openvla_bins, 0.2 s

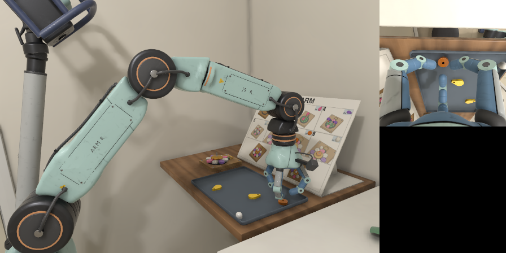R 261 190 721, 7 98 21, -100 6 8, 29, tips 0 -23 132, 19 11 132, -19 11 133. Base. Camera 390, -7 -97 -22

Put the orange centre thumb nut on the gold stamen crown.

128 136 130 130 152 134 52 128 128 128 128 128 128 128 128 128 128 128 128
